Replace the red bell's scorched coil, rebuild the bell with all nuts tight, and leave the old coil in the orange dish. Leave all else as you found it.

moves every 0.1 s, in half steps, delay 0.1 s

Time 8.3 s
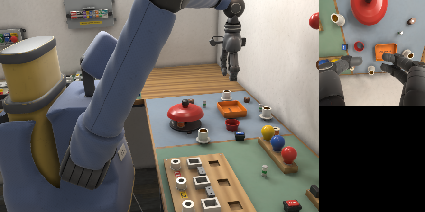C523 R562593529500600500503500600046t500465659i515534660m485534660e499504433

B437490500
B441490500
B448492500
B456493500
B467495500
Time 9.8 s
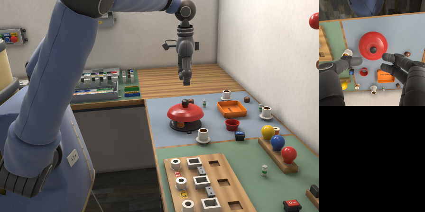C523 R521593524500600500503500600046t500465659i515534660m485534660e458504428

R498538502
R498526502
R496516503
R496506503500498500500
R498500502
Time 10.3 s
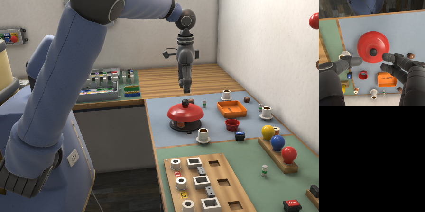C523 R521601524500600500502500600046t500465659i515534660m485534660e464508425

hold
hold
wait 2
R496508503t500503500i500495500m500495500
R497524505
R497544505e525516494
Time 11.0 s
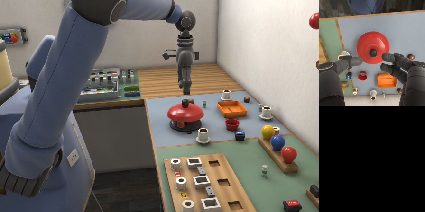C523 R521603524500600500502500600044t500466659i515532660m485532660e464508425

R495558505t500503499i500499499m500499499
R495552507t500507497i500496498m500496498
R497538505t500502499i500498499m500498499
R497522505t500504498i500495499m500495499
R496510503t500498501i500502501m500502501
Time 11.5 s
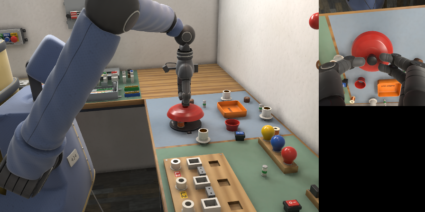C523 R521615525500600500502500600033t500472657i515527659m485527659e471513424

R496504503i500502501m500502501
Rt500497502
hold
Rt500505501i500496501m500496501
Rt500506500
Rt500506500i500495500m500495500
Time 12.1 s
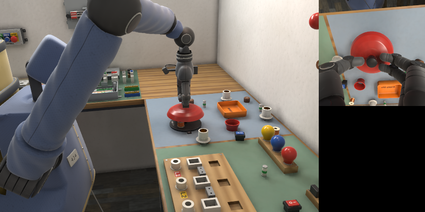C523 R520617525500600500502500600035t500470659i515528660m485528660e473514423

Rt500504500i500495500m500495500
Rt500498500i500495500m500495500
Rt500497500i500495500m500495500
Ri500495500m500495500
Ri500495500m500495500
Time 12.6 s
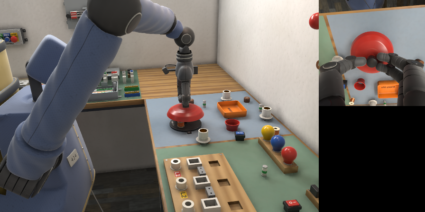C523 R520617525500600500502500600024t500474659i515521660m485521660e473514423

Ri500495500m500495500
Ri500495500m500500499
Ri500495500m500501499
Rt500504499i500499499m500497499
Rt500509497i500496497m500493498
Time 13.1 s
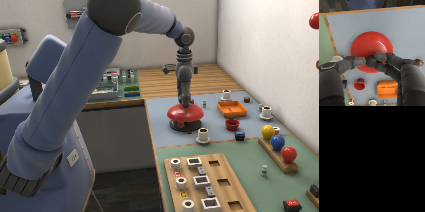C523 R520617526500600500502500600022t500473659i515515661m485519660e473514423

Rt500513494i500492494m500489495
R498498500500494500500t500515493i500488493m500487493
R498498500500458500500t500513493e483488509
R498498500500418500500t500514493i500487493m500485493
R498496500500398500500
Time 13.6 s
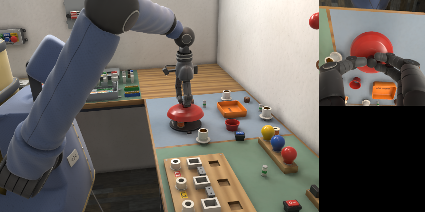C523 R520617525500600500481500598017t500477658i515515660m485517660e471513424

R498496500500394500500e462474520
R498498500498394500500
R498498502498396498500
R498498502500426500500e472484514
R498498502500468500500
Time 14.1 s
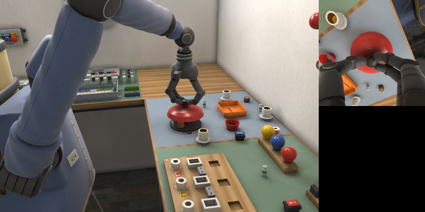C523 R520617525500600500409500542017t500477658i515514661m485517661e462506428

hold
Rt500513494i500489494m500487493
Rt500512494
Rt500505498i500495498m500494498
R498496502t500499500i500501500m500500501
Rt500498500i500502500m500502500
R496494503t500497500i500503500m500503500
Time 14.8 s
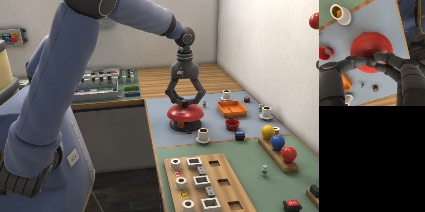C523 R520616525500600500407500536018t500475659i515515661m485518661e459505429

R496496503500530498500t500496499i500504499m500504499
R498498502500572498500t500491499i500513499m500511499
R500502502500598500500t500486503i500517499m500514499e542526486
R500502502500604500500t500492502i500514500
R498502502498606500500t500498500
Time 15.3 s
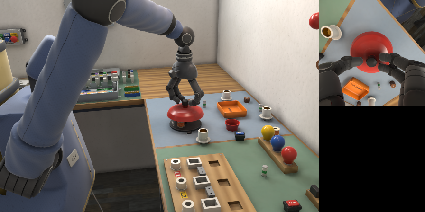C523 R520616525500600500438500579043t500464659i515529660m485529660e464508426

R498502502498606500500e541526490
R508500503500586500500t500502499
R527498502500544498500
R535500491
R525500476498500500500
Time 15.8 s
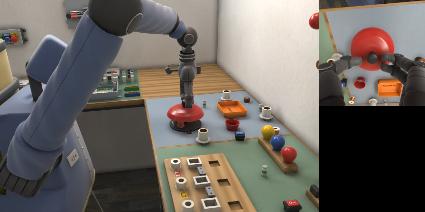C523 R524617525500600500502500600047t500464659i515533660m485534660e473514424

R495498468
R454496476e484494462
R426498494e484494470
R421498513i500492498e488496486
R438500531i500496499e497498507
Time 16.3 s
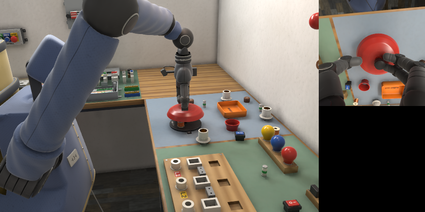C523 R517617521500600500503500600051t500464659i515535660m485540662e471513418

R468498543i500499500m500493499e506498525
R503500548m500498500e514502540
R536500541e516506544
R560500526e518508540
R574498507e516510526
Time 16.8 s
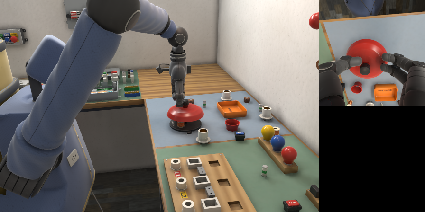C523 R516617530500600499502501600047t500464659i515533660m485533660e472513426

R573498489t500504499e514510510
R559498473t500507498e507506495
R527496462e498500474
R489496455t500501500e491498455
R458498462e487496449
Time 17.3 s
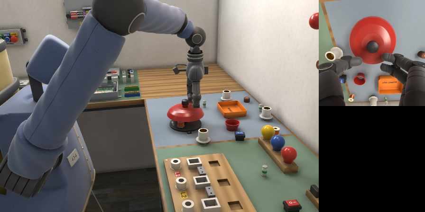C523 R530617524500600500502500600046t500465658i515533660m485533660e474514427

R434498477t500499500e483494454
R423498497e486494470
R421498513i500492498e490496485
R436500530e499498506
R466498543i500499500m500494498e506500527
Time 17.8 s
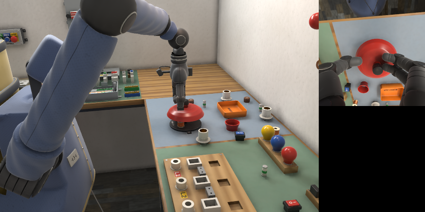C523 R513617522501600500502500600048t500465658i515534660m485536661e470513418

R503498550m500498499e514504542
R539500543e517508546
R562500525e518508540
R576498505m500501500e516510526
R573498489t500504499e514508510
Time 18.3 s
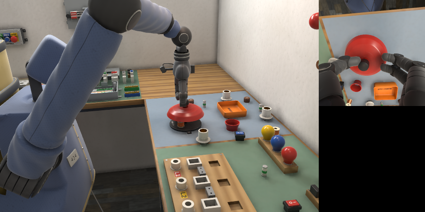C523 R520617530500600499502501600053t500459660i515533660m485533660e472513428

R557500474t500507498e507506495
R525498462t500503500e500502474
R491496455t500501500e491498455
R460496461e487496449
R434498477e483494454
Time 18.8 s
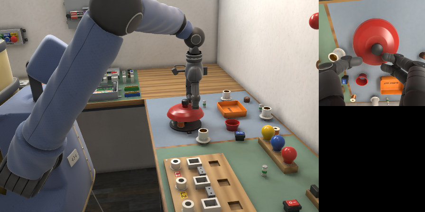C523 R528617521500600500502500600046t500465658i515534660m485534660e473514425

R421498497i500497499e486494470
R421498513i500492497e490496485
R438500529i500496499m500494499e499498506
R468498543i500499500m500493499e506500527
R503498550m500498500e514504542
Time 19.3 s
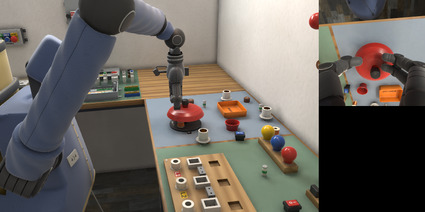C523 R511617524501600500502500600046t500465658i515533660m485535660e470512419

R539500543e517508546
R562500525e518508540
R574498507e516508526
R575498489e514508510
R559500475t500507498e509508495
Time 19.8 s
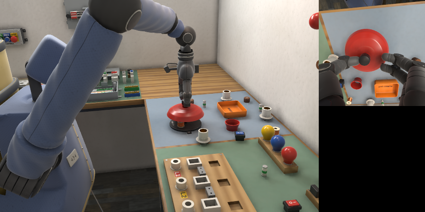C523 R524617530500600500502500600050t500461660i515533660m485533660e473513429

R527498462e500502474
R489496455t500501500e489498455
R458496462t500499500e485494450
R434498477e483494454
R423498497e485494468
